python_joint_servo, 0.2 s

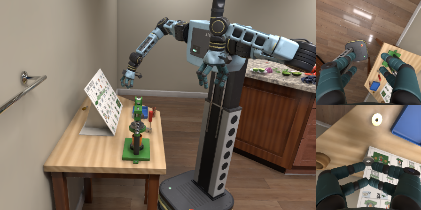R joints 76 107 -119 112 -118 31 119, 317 -506 891, 34 -6 -94, 15 99 -1, 10, tips 19 -13 109, 19 13 109, -19 7 108, -19 -7 108. L joints 84 85 -63 140 -74 104 46, 303 277 1166, -1 0 -100, 98 -18 -1, 54, tips 18 35 131, 19 -35 131, -19 -36 131, -19 35 131. Torso joints 813. Base. Camera 1007 953 1455, -51 -77 -39, -84 53 6
right.servo_j([1.328, 1.865, -2.083, 1.963, -2.064, 0.534, 2.078])
right.gripper.move(0.010)
right.move_thumb(0.019, -0.013, 0.109)
right.move_index(0.019, 0.013, 0.109)
right.move_middle(-0.019, 0.007, 0.108)
right.move_ring(-0.019, -0.007, 0.108)
left.servo_j([1.461, 1.489, -1.106, 2.447, -1.293, 1.811, 0.806])
left.gripper.move(0.054)
left.move_thumb(0.018, 0.035, 0.131)
left.move_index(0.019, -0.035, 0.131)
left.move_middle(-0.019, -0.036, 0.131)
left.move_ring(-0.019, 0.035, 0.131)
torso.move(0.813)
base.move(0.000, 0.000, 0.000)

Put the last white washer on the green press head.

right.servo_j([1.328, 1.872, -2.032, 2.175, -2.181, 0.658, 2.156])
right.gripper.move(0.007)
right.move_thumb(0.019, -0.012, 0.108)
right.move_index(0.019, 0.012, 0.108)
right.move_ring(-0.019, -0.006, 0.108)
left.servo_j([1.460, 1.490, -1.105, 2.447, -1.294, 1.809, 0.805])
left.move_middle(-0.019, -0.035, 0.131)
